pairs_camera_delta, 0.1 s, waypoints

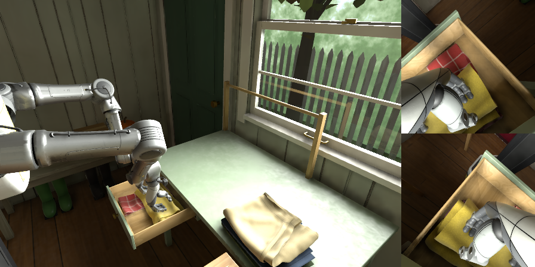R -165 340 1165, 54 49 68, -61 79 -8, 29, tips 15 28 134, 25 73 135, 6 74 135, -12 74 132. L -257 275 1292, 57 51 64, 64 -77 4, 30, tips 15 -27 134, 25 -74 136, 6 -74 135, -11 -75 131. Base. Camera 1598, -2 -89 -46

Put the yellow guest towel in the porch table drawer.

R: position x=-2 y=+6 z=+1 rotation rx=+0.0 ry=+0.0 rz=+0.0 grip=+1 thumb thumb_x=+0 thumb_y=+1 thumb_z=+0 index index_x=+0 index_y=-1 index_z=+0 middle middle_x=+0 middle_y=-1 middle_z=+0 ring ring_x=+0 ring_y=+0 ring_z=+0 | L: position x=-2 y=+5 z=+3 grip=-1 thumb thumb_x=+0 thumb_y=+0 thumb_z=+0 index index_x=-1 index_y=+0 index_z=+0 middle middle_x=+0 middle_y=+0 middle_z=+0 ring ring_x=+0 ring_y=+0 ring_z=+0 | base forward=-1 left=+0 turn_left=+0.0
